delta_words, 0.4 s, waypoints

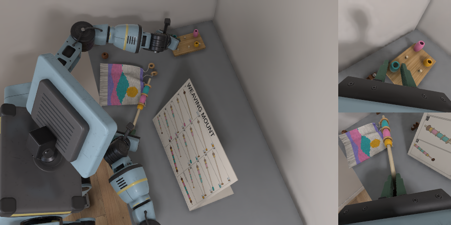R -111 1392 575, 21 70 68, 96 -1 -28, 10. L 69 1400 1065, 38 68 62, 85 2 -53, 33. Base. Camera 1440, 3 90 43, 100 -3 0

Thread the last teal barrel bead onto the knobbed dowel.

R right 0 tipaway 0 close 10 L down 2 B500500500
